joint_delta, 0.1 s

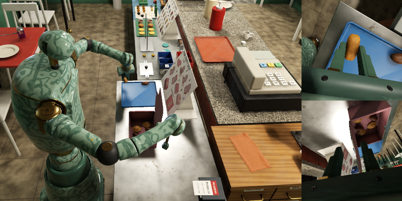R joints 94 43 -82 71 149 -99 -28, 566 -204 1063, -7 57 -82, -99 4 11, 35. L joints 41 73 -48 109 100 -116 -6, 390 462 896, -5 26 -96, 97 23 1, 23. Torso joints 339. Base. Camera 384 -1093 2045, 9 75 -66, 99 -10 3

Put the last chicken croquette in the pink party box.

R499500500499501500499500 L519486493532514464510498 B500500500
